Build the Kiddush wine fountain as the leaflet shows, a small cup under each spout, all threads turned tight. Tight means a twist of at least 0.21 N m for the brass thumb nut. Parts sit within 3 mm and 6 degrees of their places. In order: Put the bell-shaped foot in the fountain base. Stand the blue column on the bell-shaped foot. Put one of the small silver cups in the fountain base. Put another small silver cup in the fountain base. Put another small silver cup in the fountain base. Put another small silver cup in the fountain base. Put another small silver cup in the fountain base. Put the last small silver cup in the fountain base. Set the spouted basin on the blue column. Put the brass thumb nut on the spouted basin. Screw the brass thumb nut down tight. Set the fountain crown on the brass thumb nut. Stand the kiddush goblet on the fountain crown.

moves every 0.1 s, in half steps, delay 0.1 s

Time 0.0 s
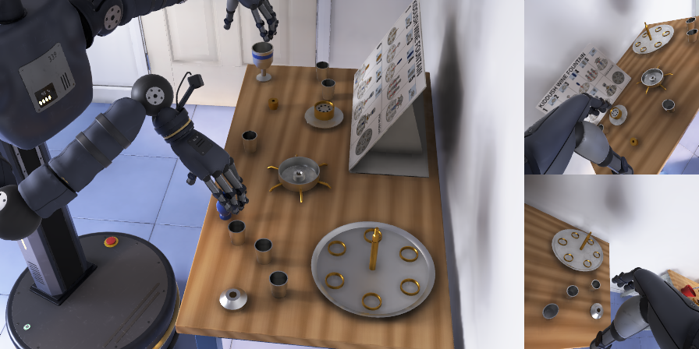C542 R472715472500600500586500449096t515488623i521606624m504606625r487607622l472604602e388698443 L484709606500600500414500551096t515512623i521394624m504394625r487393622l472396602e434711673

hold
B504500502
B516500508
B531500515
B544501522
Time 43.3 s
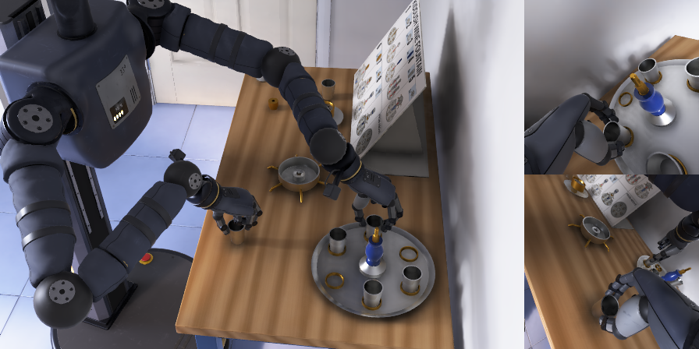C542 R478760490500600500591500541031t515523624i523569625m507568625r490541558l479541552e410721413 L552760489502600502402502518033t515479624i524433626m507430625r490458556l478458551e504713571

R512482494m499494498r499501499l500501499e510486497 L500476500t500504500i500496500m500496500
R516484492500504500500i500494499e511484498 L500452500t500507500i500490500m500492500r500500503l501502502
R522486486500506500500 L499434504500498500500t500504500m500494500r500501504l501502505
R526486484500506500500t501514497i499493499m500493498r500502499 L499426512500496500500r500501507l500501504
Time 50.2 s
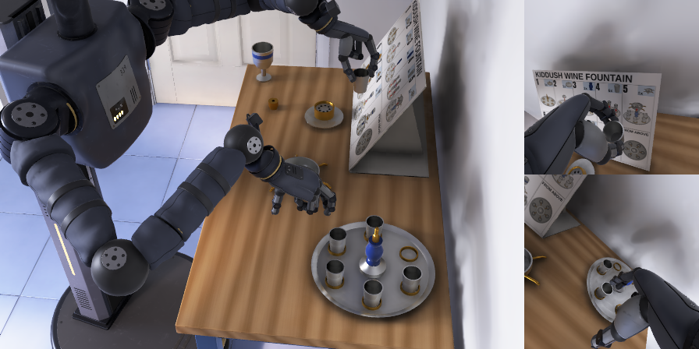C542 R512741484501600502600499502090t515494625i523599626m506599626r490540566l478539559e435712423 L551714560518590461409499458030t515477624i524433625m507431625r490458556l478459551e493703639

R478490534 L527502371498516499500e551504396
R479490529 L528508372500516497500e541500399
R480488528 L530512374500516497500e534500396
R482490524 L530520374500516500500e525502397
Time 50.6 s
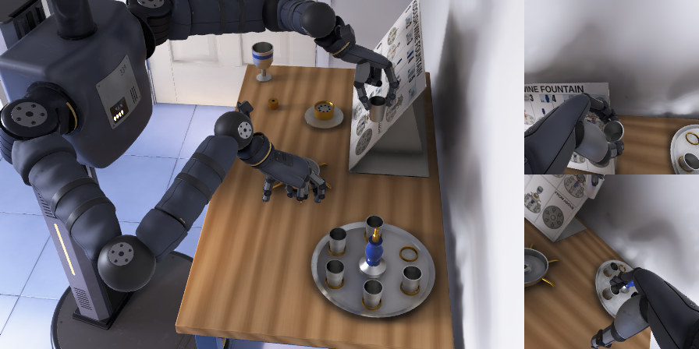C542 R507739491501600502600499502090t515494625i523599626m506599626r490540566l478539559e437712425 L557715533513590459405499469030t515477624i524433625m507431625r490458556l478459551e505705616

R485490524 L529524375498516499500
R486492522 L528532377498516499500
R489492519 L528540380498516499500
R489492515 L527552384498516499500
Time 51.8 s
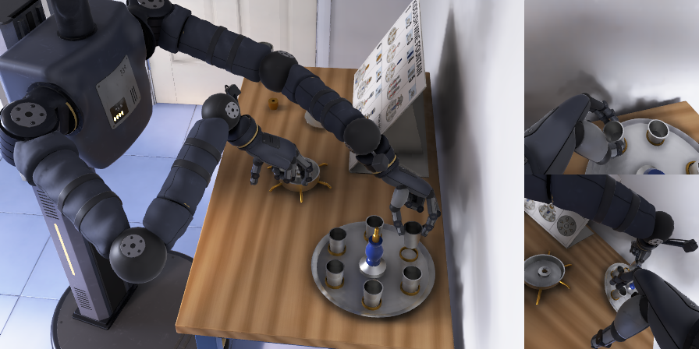C542 R502735499501600502600499502090t515494625i523599626m506599626r490540566l478539559e441711428 L570753476500590457400499498030t515477624i524433625m507431625r490458556l478459551e503714566

hold
hold
L500500503
hold
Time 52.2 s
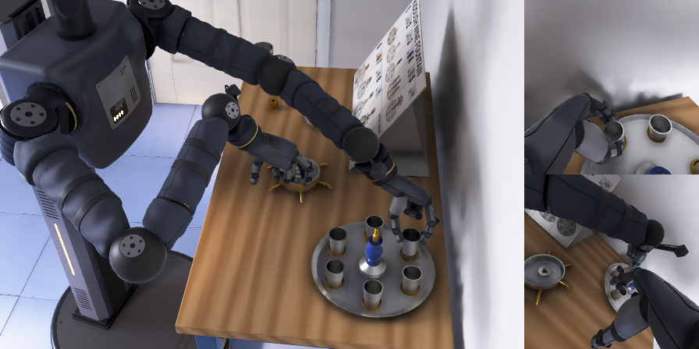C542 R502735499501600502600499502090t515494625i523599626m506599626r490540566l478539559e441711428 L569756476501590457400500498030t515477624i524433625m507431625r490458556l478459551e502716566

hold
L501506498504502501500
L501512496507502500500
L501514496506500502500
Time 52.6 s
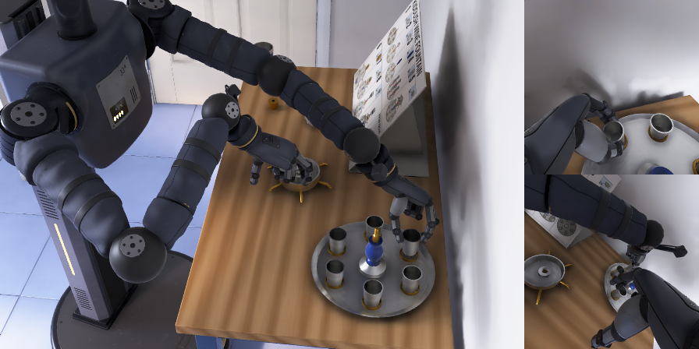C542 R502735500501600502600499502090t515494625i523599626m506599626r490540566l478539559e441711428 L570758476500591458400499499030t515477624i524433625m507431625r490458556l478459551e502716566

L500512500
L499506502500500500500
L499502502
hold
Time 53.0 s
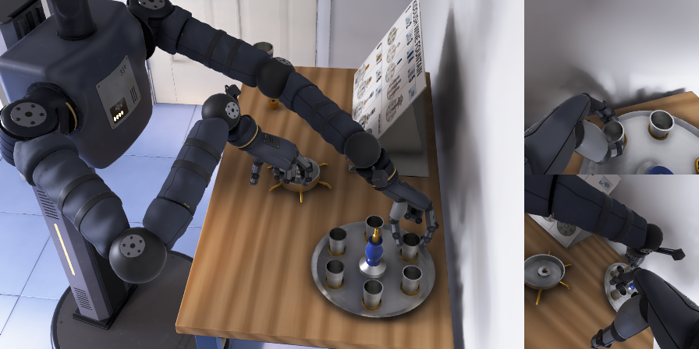C542 R502735499501600502600499502090t515494625i523599626m506599626r490540566l478539559e441711428 L570760476500592460400499499030t515477624i524433625m507431625r490458556l478459551e501716564

hold
Lt500489498i499506499m500505499
L500502500t500496500i500502500m500502500
Lt500501500i500499500m500499500
L500496500t500502500i500498500m500498500
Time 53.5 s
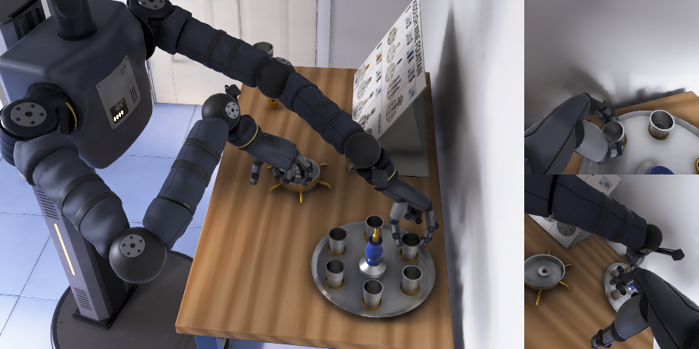C542 R502735499501600502600499502090t515494625i523599626m506599626r490540566l478539559e441711428 L570760476500592460400499499031t515478625i524433626m507431626r490458556l478459551e501716564

L500476500t500503500i500497500m500497500
L499454502t500504500i500496500m500496500
L497440508500502500500t500507500i500491500m500493500r500500503l500501501
L489440519503504500500t500504500r500501504l500502505
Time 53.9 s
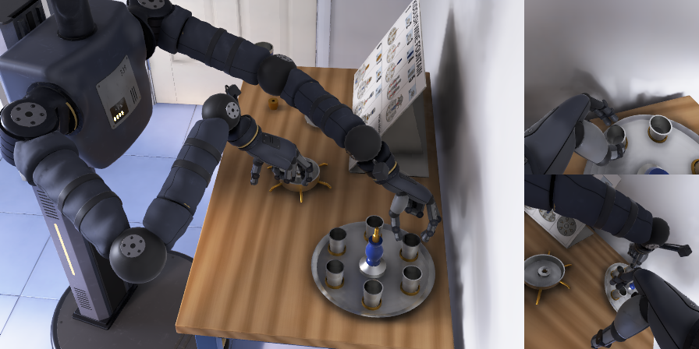C542 R502735499501600502600499502090t515494625i523599626m506599626r490540566l478539559e441711428 L570754476500592460400499499039t515482625i524428626m507427626r490458556l478459551e502714564

L476448547504508498500r500500505l500501504
R500500503 L460460575506512499500r500501505e522500600
R501504508 L449472601507514497500r500500503l501500502e517504623
R504508515 L442480614510516497500r500500502e505506632
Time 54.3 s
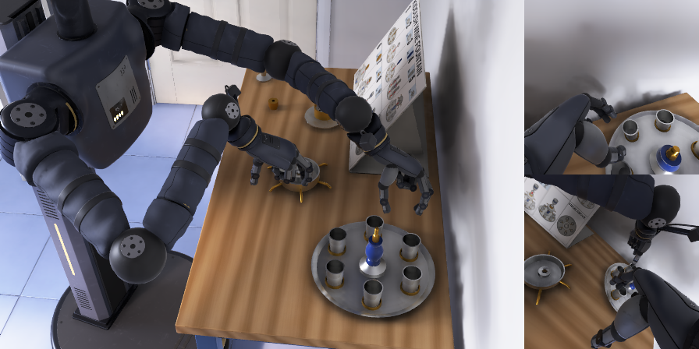C542 R502735500501600503600499502090t515494625i523599626m506599626r490540566l478539559e441711429 L564743488499593463400500505048t515485624i524422626m507422626r490459563l478460555e506712577

R505512521 L439490619510518497500r500500502l500500502e494506634
R507514525 L437494617510520497500l500500502
R509518529 L437498617511522498500
R511522533499500502500 L439502619511522498500r500501501
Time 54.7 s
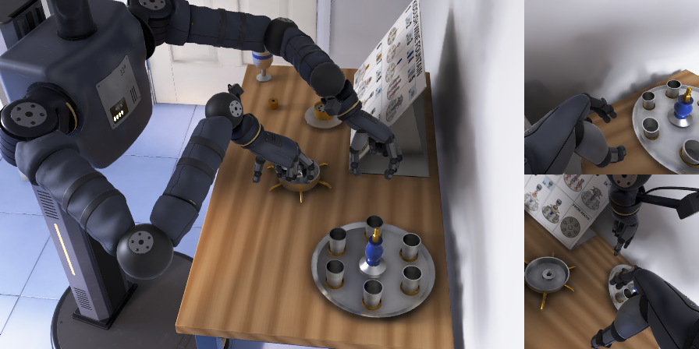C542 R503738504501600502600499502090t515494625i523599626m506599626r490540566l478539559e444712431 L551741513498595469402504518048t515485625i524422626m507422626r490459565l478460558e505713605

R512524538 L439504619511522498500l500500501
R513526544e524506532 L437506620511522498500r500501501
R513530547500498500500 L436508619511522498500
R515530548 L437510617511524495500l501501501
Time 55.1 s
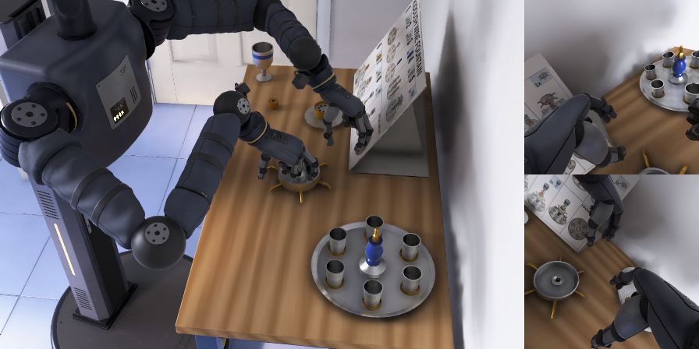C542 R506743513500600502600500502090t515494625i523599626m506599626r490540566l478539559e448714438 L538742538496597477406504533048t515485625i524422626m507422626r490460566l478460559e496711631

R514530549 L437514617511524495500
R514530549498500499500 L437514617511522498500
R514530549 L438516616511522498500
R515530548500498500500 L438518616510522497500
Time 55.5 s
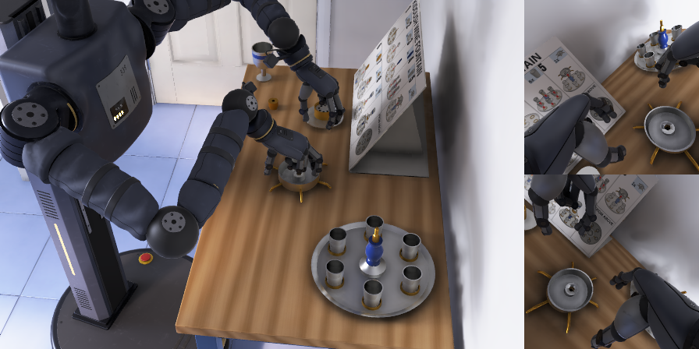C542 R509749522500600501600500503090t515494625i523599626m506599626r490540566l478539559e453717447 L526744560496599485412504547048t515485625i524422626m507422626r490460566l479461560e478701655

R514530545500498500500 L438522616510520497500
R512528541 L439522614510518497500e381406542
R510524537 L439528614510518497500e382412526
R511520533500500500500 L443532612510518497500
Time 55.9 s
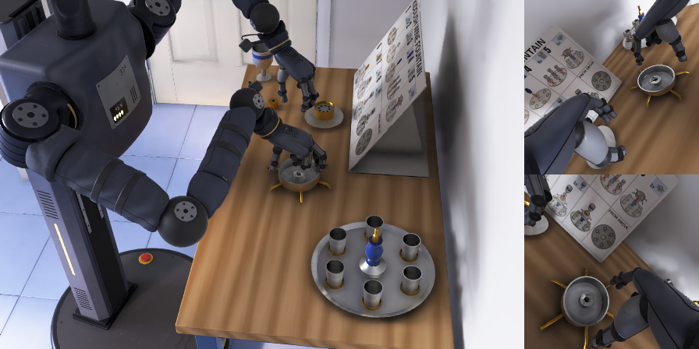C542 R512756532500600501600500503090t515494625i523599626m506599626r490540566l478539559e456720456 L513749585497600493420502560048t515485625i524422626m507422626r490460566l479461560e452681669

R509518529 L446538602510516497500
R506514522e508498520 L455540589507514497500
R505512516 L468542561506510499500
R506508512 L481538536504506498500
